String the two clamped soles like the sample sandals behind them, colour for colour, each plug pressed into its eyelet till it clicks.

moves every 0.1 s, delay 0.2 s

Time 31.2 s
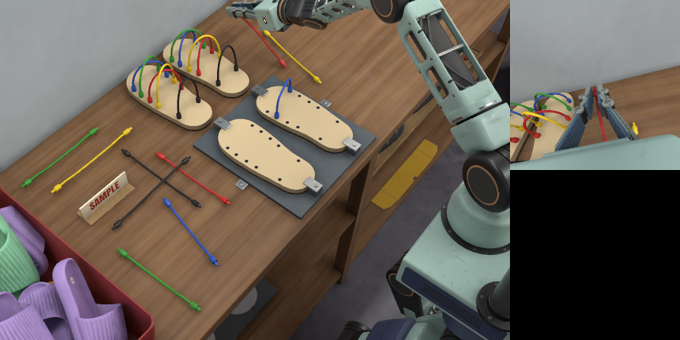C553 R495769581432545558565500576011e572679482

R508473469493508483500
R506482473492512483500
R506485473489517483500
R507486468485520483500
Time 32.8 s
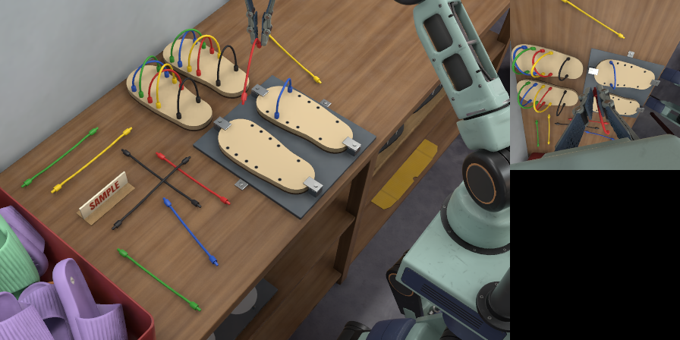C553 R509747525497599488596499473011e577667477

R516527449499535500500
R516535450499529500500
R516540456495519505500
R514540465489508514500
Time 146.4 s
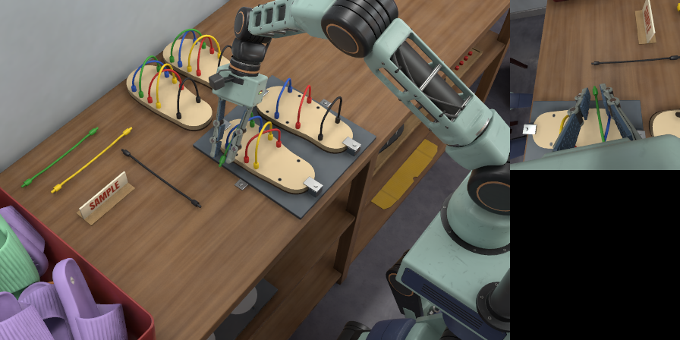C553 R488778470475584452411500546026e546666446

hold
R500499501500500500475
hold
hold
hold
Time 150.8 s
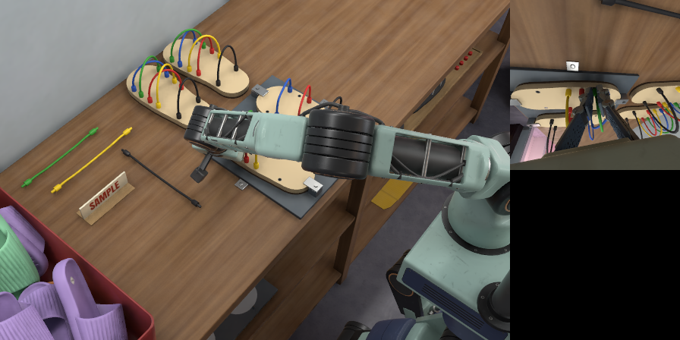C553 R494787474515587546404501529011e534675390

hold
hold
R500501499499500500510
R500501499499500500505
hold
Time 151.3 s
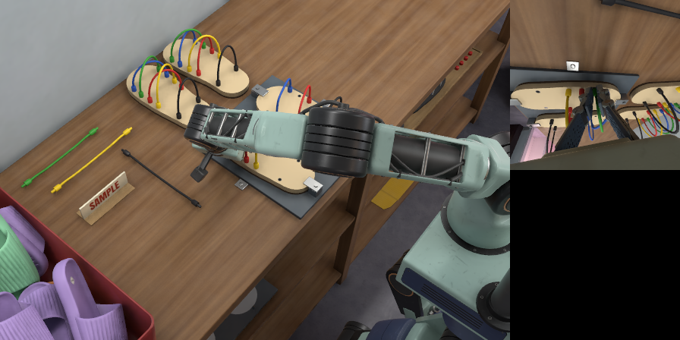C553 R494787474515588546404501529011e535674391

hold
hold
hold
R494490492499499500500
R487479485497494499509
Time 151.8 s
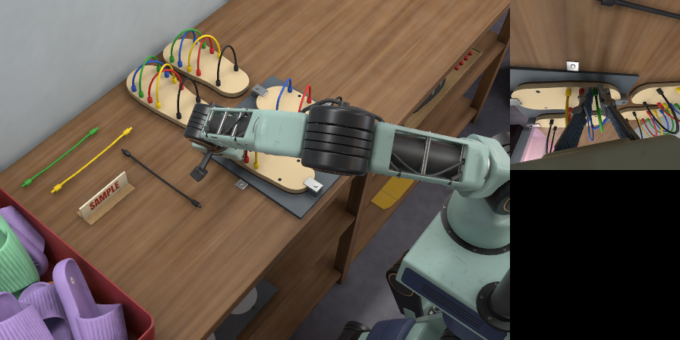C553 R494787474515588545404501529016e535674391

R480477488494480497500
R478482496490466495500
R479488502489458494500
R482493503491455495500
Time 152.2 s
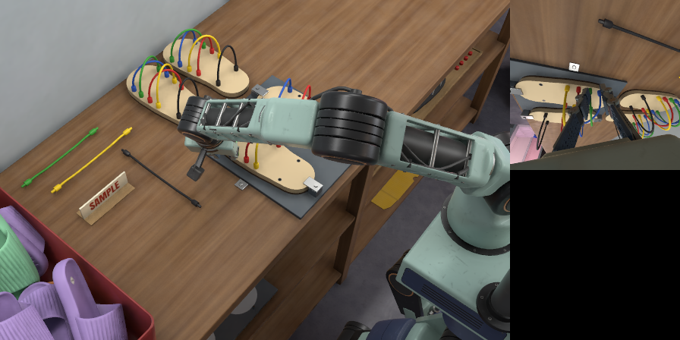C553 R488780469509590542401505509025e538668392

R484498503494453497500
R486499503497453498500
R486500503500453498500
R485501502503453499500
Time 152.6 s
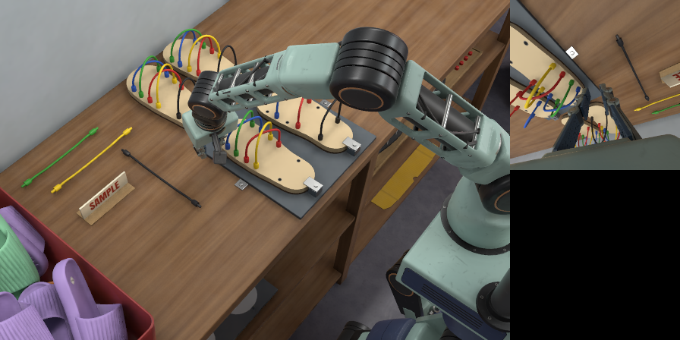C553 R480776470489594531418509444025e545657409

R486503502507454499500
R486503502510454500500
R486505501514456499500
R486505502517457499500
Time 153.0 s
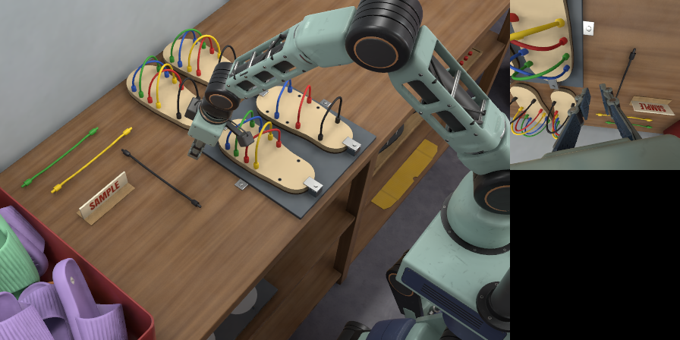C553 R474777471471593525473517405025e551652423

R486506500520458499500
R486505501522459498500
R485505500525461497500
R486505501528463496500
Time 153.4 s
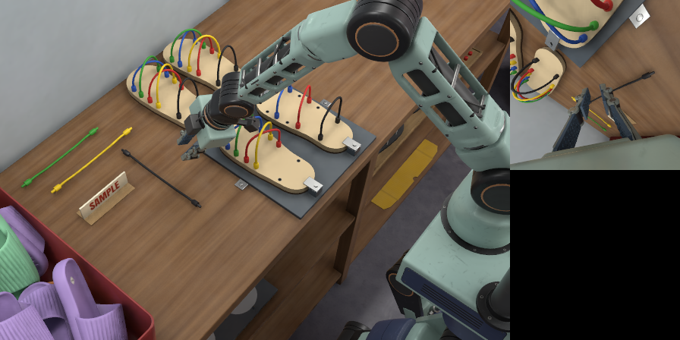C553 R468779472456586526533542416025e552652429

R486504500530465495500
R485503500532467495500
R484502501534469493500e472541427
R483500501536471492500e477551426
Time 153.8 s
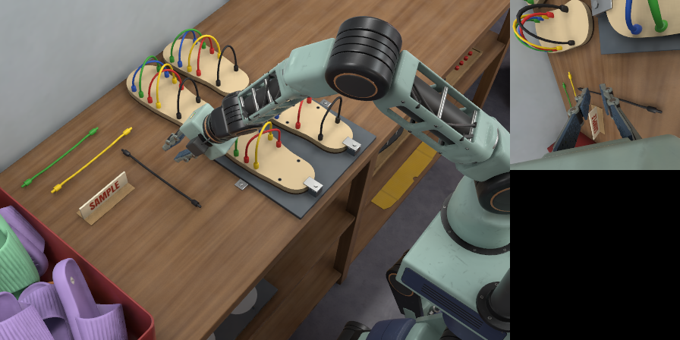C553 R462781472445577532570564469025e544658415

R483499501537474491500e483562426
R483500499538475490500e489573428
R480500499539477489500e496582435
R478502501539479488500
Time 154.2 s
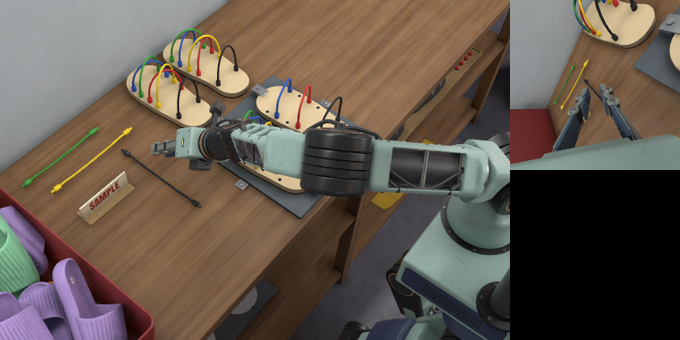C553 R455783472437564544578552535025e534678386

R476507502534483489500
R476512504527488491500
R482515505516494495500
R489515505506498499500
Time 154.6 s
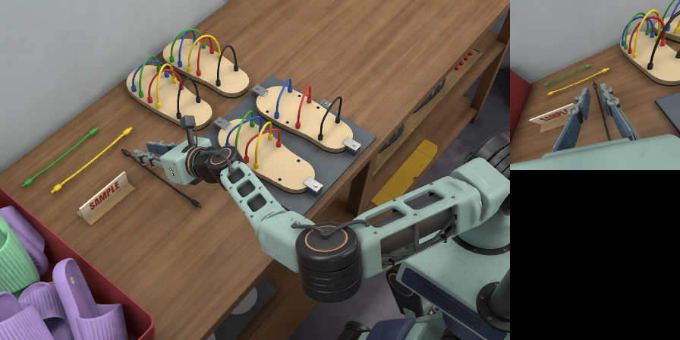C553 R446785473433550555567509574025e533711365

R496509505
hold
hold
hold
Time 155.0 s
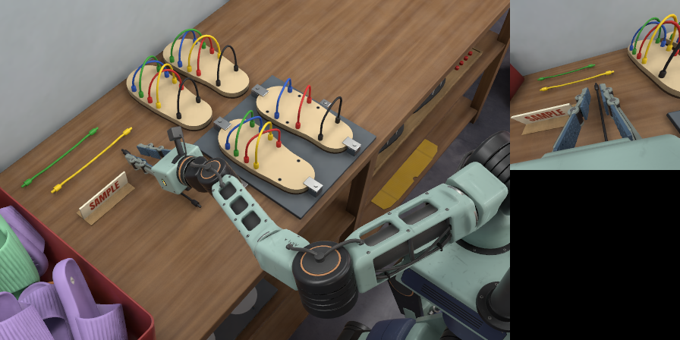C553 R442790475432547557564500577025e534725365

R493508507
R486515514501501500500
R484516515
R487510511500500500500
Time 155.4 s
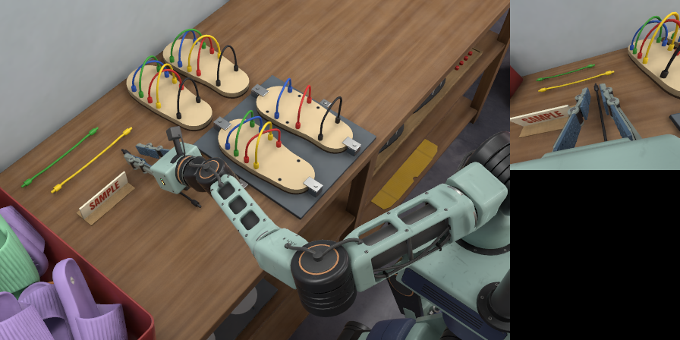C553 R440792477432546557565500576025e533727366

R492504506
hold
R500501500
R500501500500500500475
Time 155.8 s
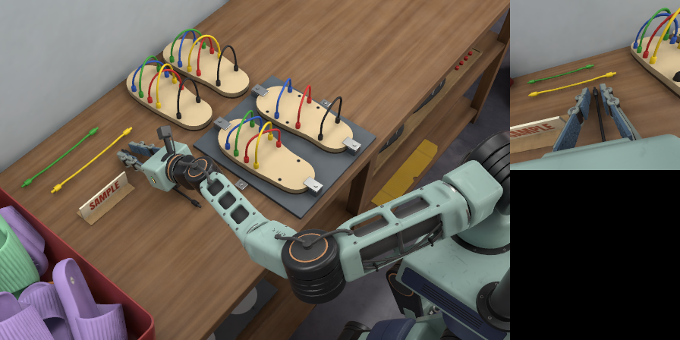C553 R436796481433546558565500576025e530730373

hold
hold
hold
hold
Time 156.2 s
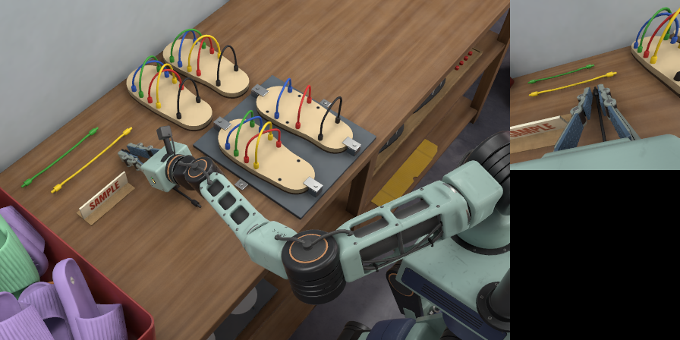C553 R435796481433546558565500576012e530731373

hold
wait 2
R506488498
R512476496500501498500
R520468494501504491500
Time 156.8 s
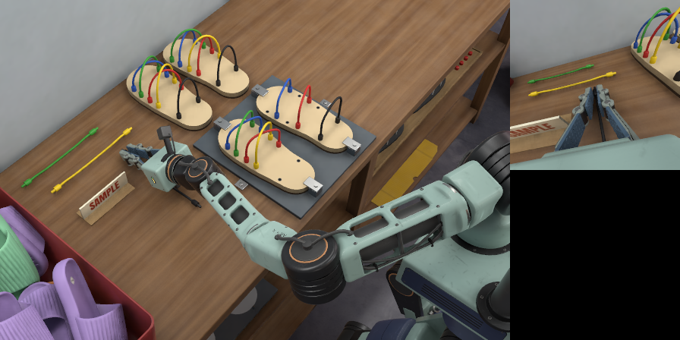C553 R436796481433546558565500576011e530731373

R525470493501508484500
R525476494500509482500
R520481495500509482500
R517483496497511482500e508416565
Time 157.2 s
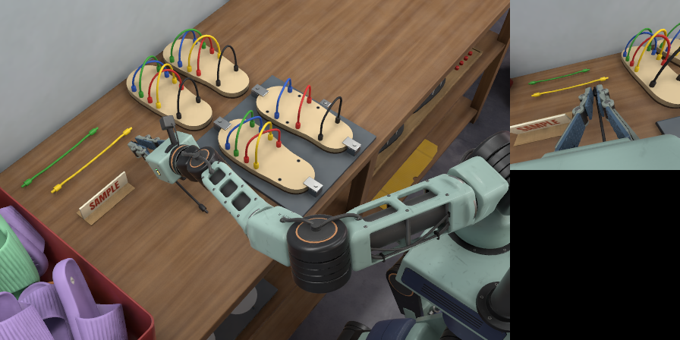C553 R443785478442553562569491572011e531709371

R519478495492514481500e512429577
R524476495485518481500e515447580
R527476496477521485500
R526479498471522490500
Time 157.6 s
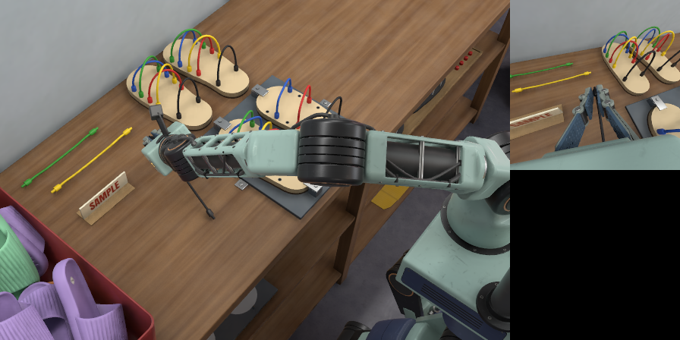C553 R452777476468568566575475561011e534675394

R524483499467521494500
R523485501466520496500
R523485502465520499500
R526485502468522501500
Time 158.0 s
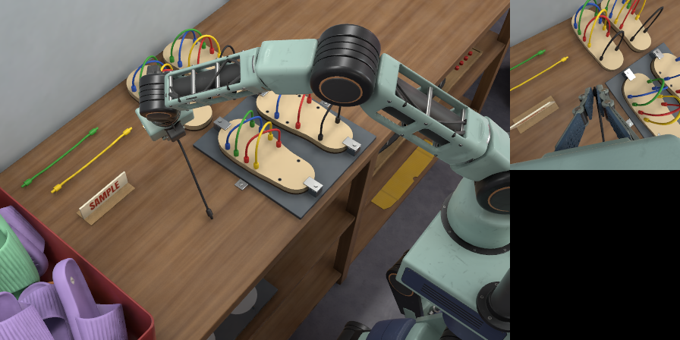C553 R462767474498592540587482545011e539664422

R532482502474527502500
R538479502482532502500
R544477502490536502500
R549478503497538501500
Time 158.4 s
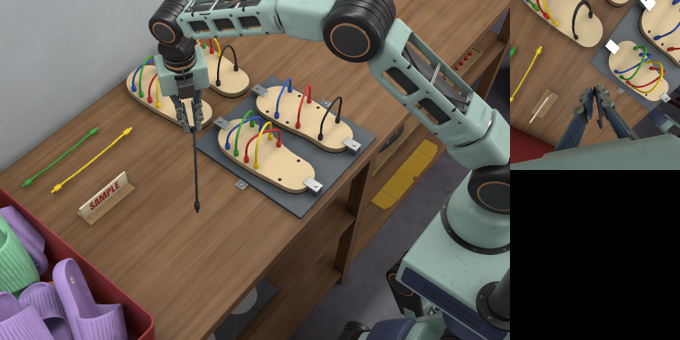C553 R474760475503600496598498519011e547662442

R552483502500538500500
R554493501500535499500e535469480
R556507501499529499500e531476483
R555520499497520501500
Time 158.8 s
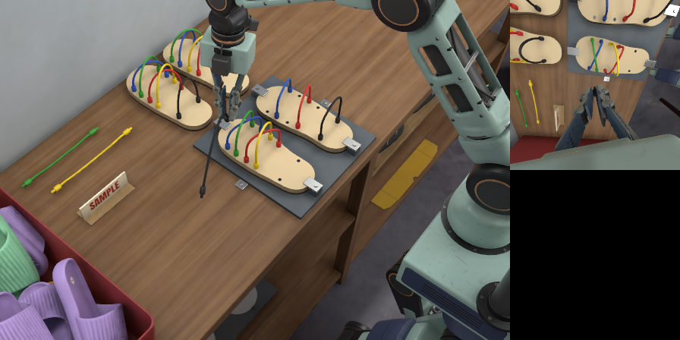C553 R494752476495599488593501464011e564646439

R552530498491510505500
R546536499486503509500
R537537500485500512500
R529536499487500511500
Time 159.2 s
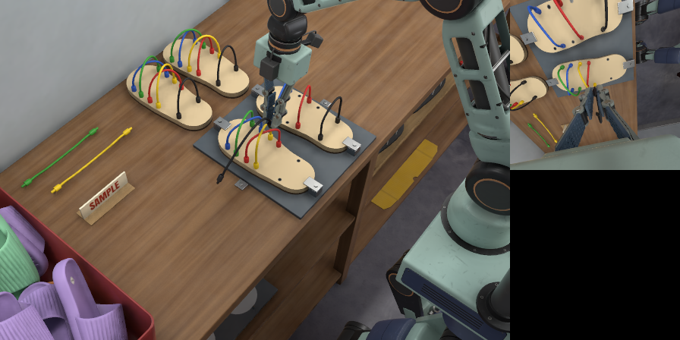C553 R518759476488598485577500437010e577639437

R521533499490500508500
R513527499494500505500
R506521499497500503500
R503514499
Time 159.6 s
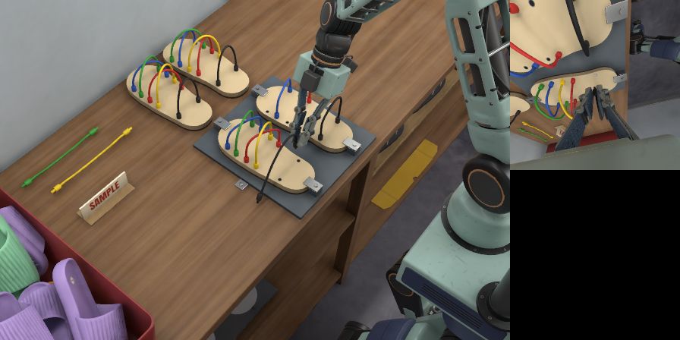C553 R531774476473590467577500436010e581644453

R501506500
hold
hold
hold
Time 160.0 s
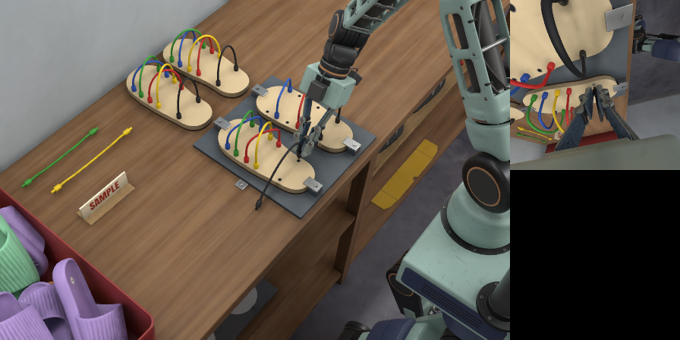C553 R532781476470589464577500436010e581647458

R500501500
R499503500499499499500
R499504500
R499505500
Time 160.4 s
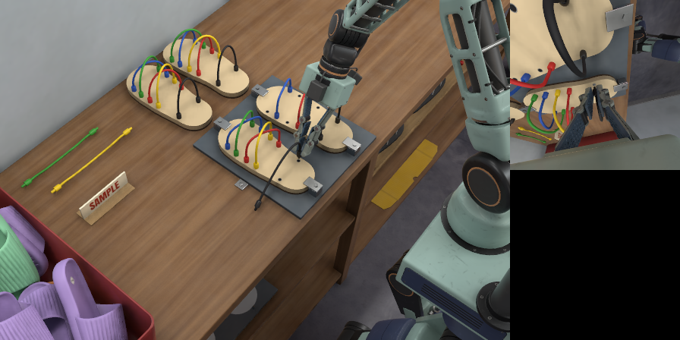C553 R532781476470589465577500436010e581647458

R500504500
R500505500
R500505500
R500505499
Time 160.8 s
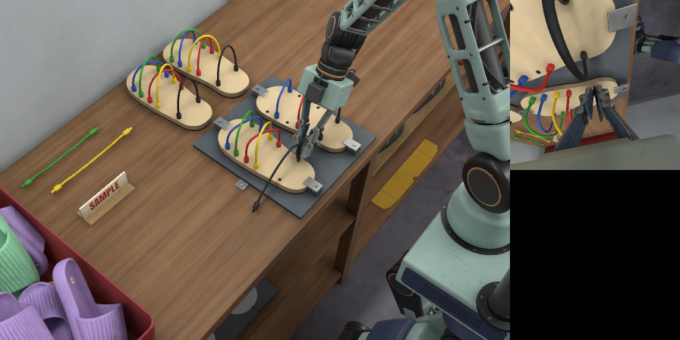C553 R532783476472589464578499437010e580649460

R500506499
R500508499e495504502
R501508499e495504502
R501509499
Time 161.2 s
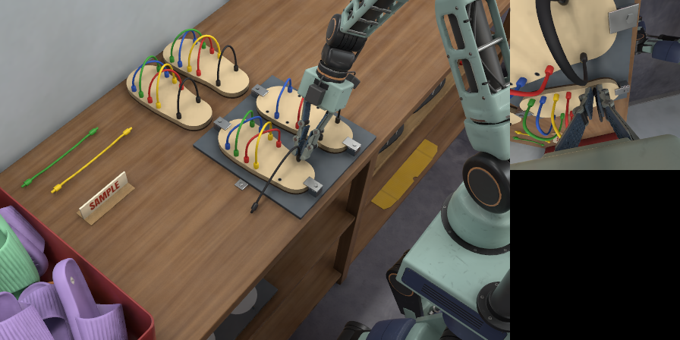C553 R532784476471589464577499437010e580650461

R501511499
R501510499500500499500
R501511499
R502513498
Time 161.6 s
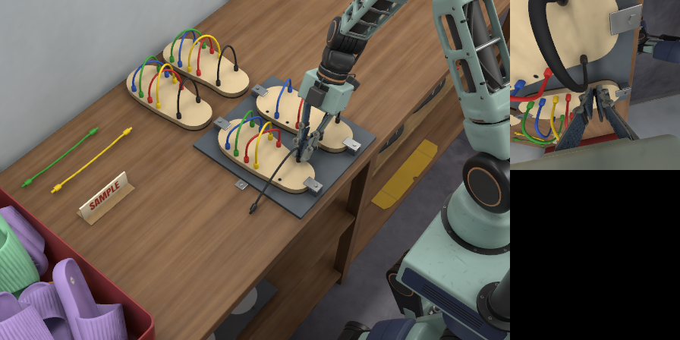C553 R532785476471588463577500437010e579650461

R499500500500500499500
hold
hold
R500498500
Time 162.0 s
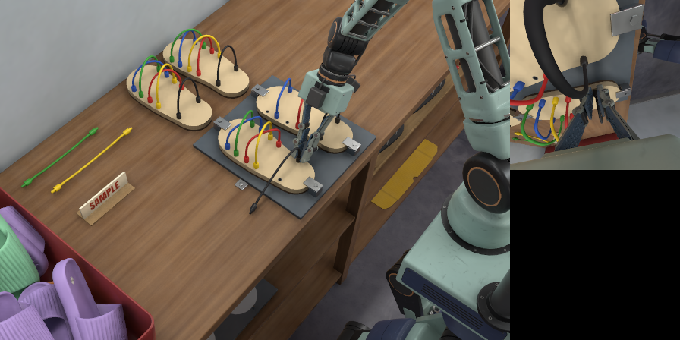C553 R532786476470588463577499437011e579651462

hold
hold
R500500500500500500500
hold
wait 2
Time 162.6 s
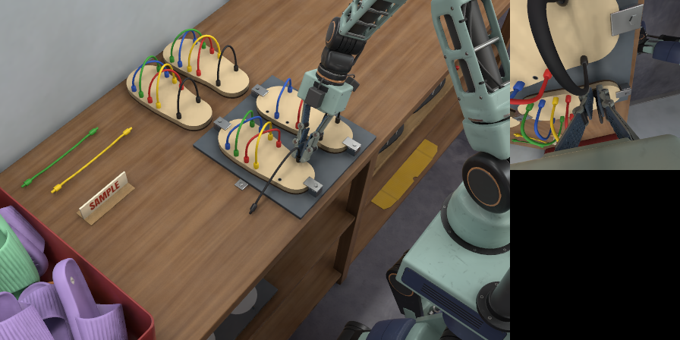C553 R532786476471588463577499437011e578651462

R500500500500500500510
R500500500500500500505
hold
hold
hold
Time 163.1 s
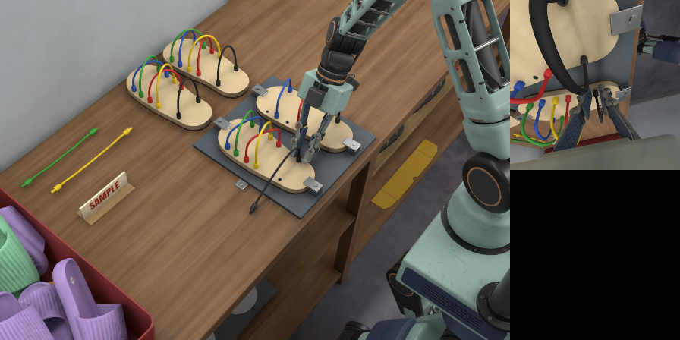C553 R532786476471588463577499437018e578651462

hold
R504484504500502499500
R506468506499506497509
R501461501495519492500
R493463493491532486500
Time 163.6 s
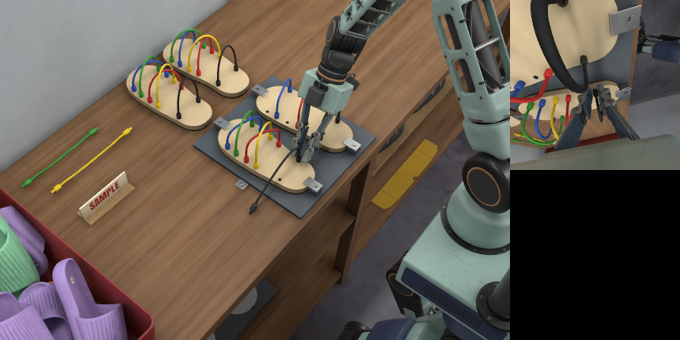C553 R533784477471588463577498436016e579649460

R489469488488540483500
R489477487488543482500
R488483487488544482500
R487486486488544482500
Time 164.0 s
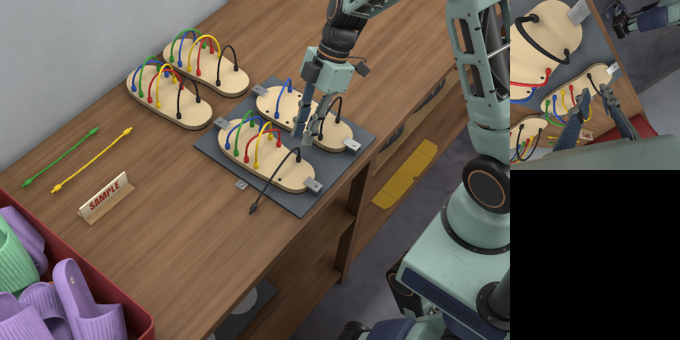C553 R531768475472589465543479412025e581641448

R486488484487545482500
R485492483488544483500
R484496483489544483500
R484500482488545483500
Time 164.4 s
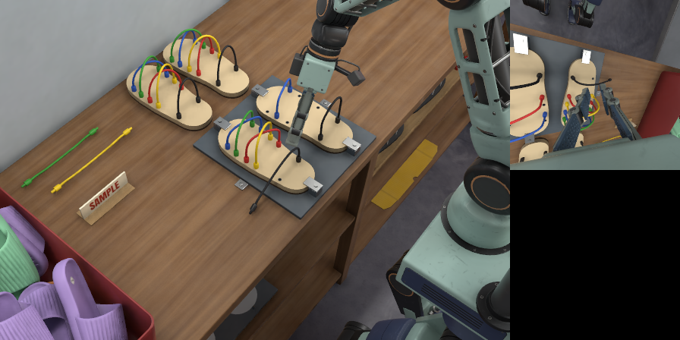C553 R526761468473590466473459413025e580638439

R484504482488545484500
R485507482489545484500e487502486
R486510483489545484500
R486513484489545484500
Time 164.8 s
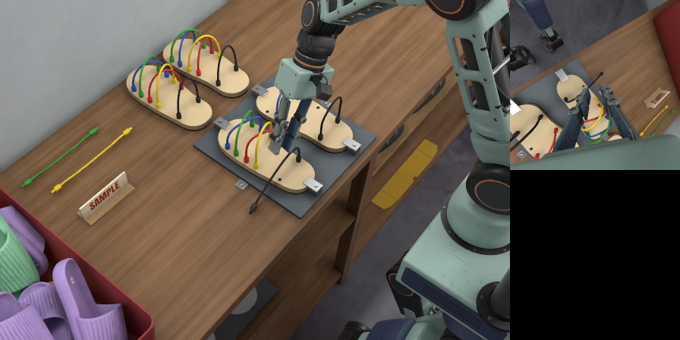C553 R519761461474591467418461458025e576637433

R487517486489545484500
R487520485490544485500
R487525485492537488500
R489528486494528491500
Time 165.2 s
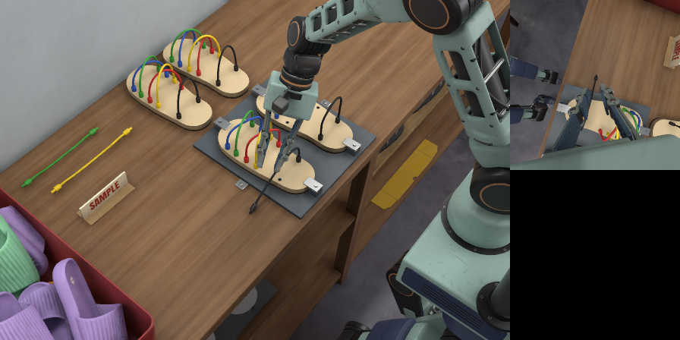C553 R513767454475592468405483525025e569640428

R492526490496515495500
R495519495499505499500
R498510498500501500500
hold
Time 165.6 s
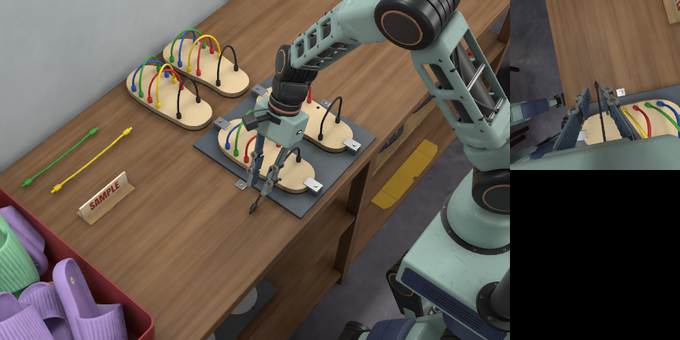C553 R508778448476592470422500563025e560645427

hold
hold
R497512498
R495524496500501501500
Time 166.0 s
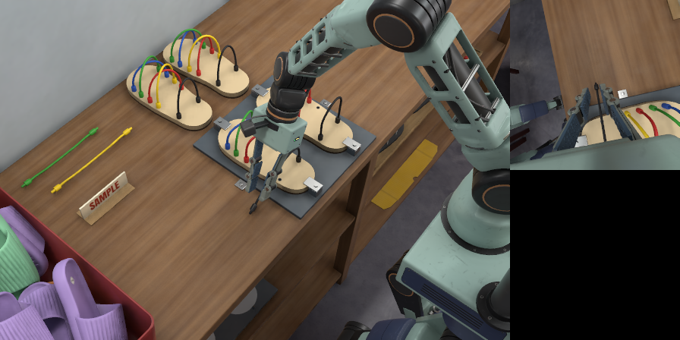C553 R508781447476592470423500564025e559646428

R494526496e484514504
R496519496
R497510497
R499503499
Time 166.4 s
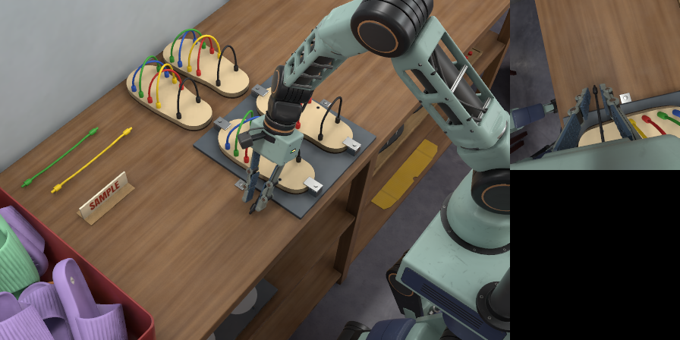C553 R506789446475592470423500564025e554650429

hold
R500500500501500500475
R500500500
hold
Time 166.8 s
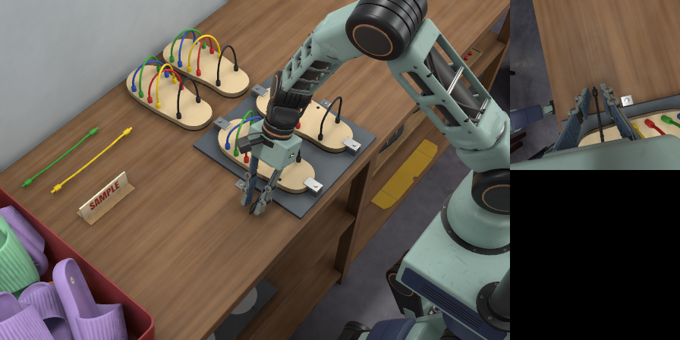C553 R505791445475592470423500564025e552652430

hold
hold
hold
hold
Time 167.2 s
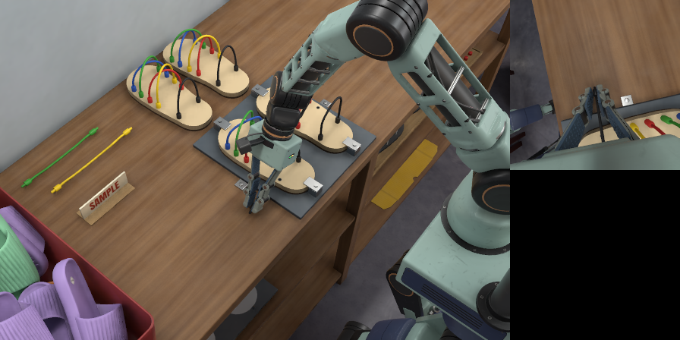C553 R505791445475592471423499564011e552652429

hold
R507490507501500498500
R514481513505500495500
R516480514513499488500
R514484512522499481500e501491450
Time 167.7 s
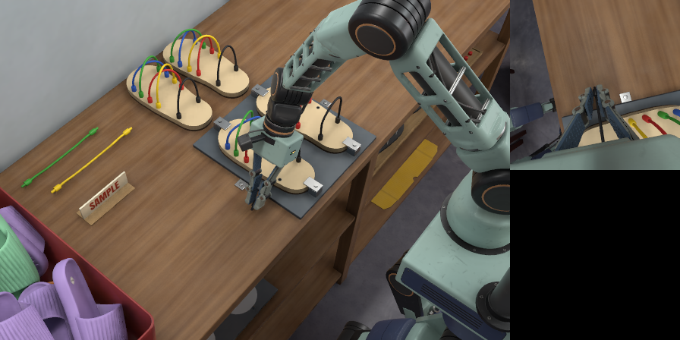C553 R507788447476593472423500564011e553651429

R511486511529500476500e494500441
R510486513532500474500e486512437
R510488514531500475500e479525437
R511490515528500478500e477534440
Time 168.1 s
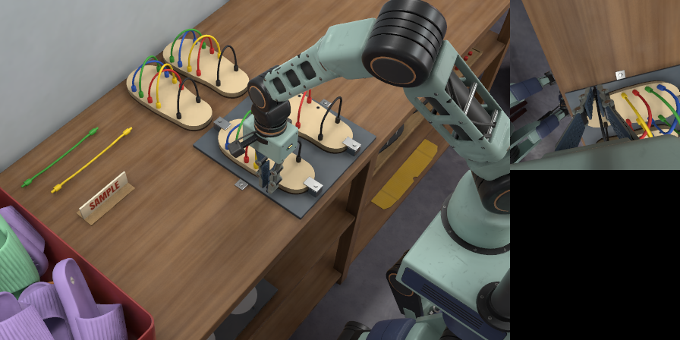C553 R514782452504600503423501564011e555647411

R509499510519499486500
R504510504509499494500
R501511502
hold
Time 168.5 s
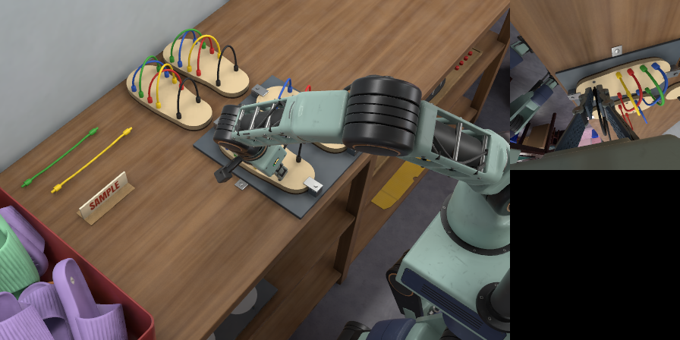C553 R518780456529589535423500563011e547658389

hold
hold
R500502499
R500504499500500499500
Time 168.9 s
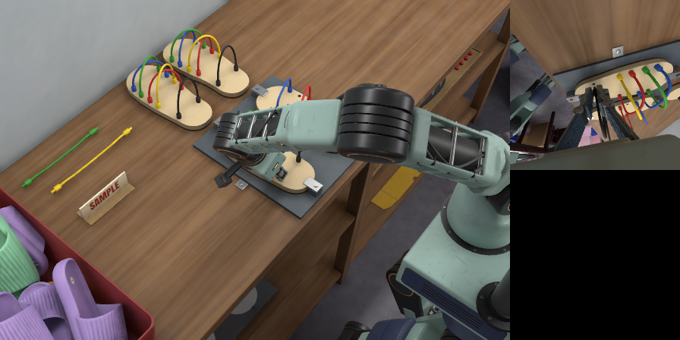C553 R518782457529589536423500563011e545661387

R500505499
R500505500
R500505500
R500505500
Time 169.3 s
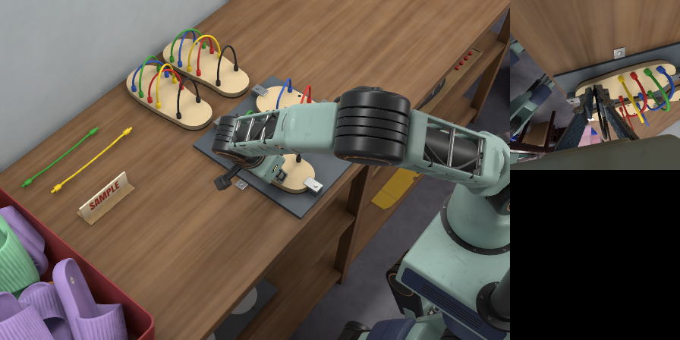C553 R518784456530588536423501564011e544662387

R500505500
R500505499
R500506499
R501507499
